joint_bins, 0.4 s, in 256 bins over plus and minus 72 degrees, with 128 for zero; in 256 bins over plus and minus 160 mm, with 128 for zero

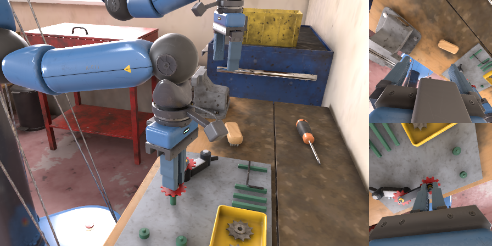R joints 12 5 95 0 -100 -164, 460 -299 867, 0 0 -100, -47 -88 0, 13. L joints -19 31 83 0 -113 35, 575 47 1002, 0 0 -100, 29 -96 0, 94. Torso joints 764. Base. Camera 491 -740 1202, -3 90 -45, 100 4 2

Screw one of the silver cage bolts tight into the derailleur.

128 128 128 128 128 125 0 128 128 128 128 128 128 255 128 128 128 128
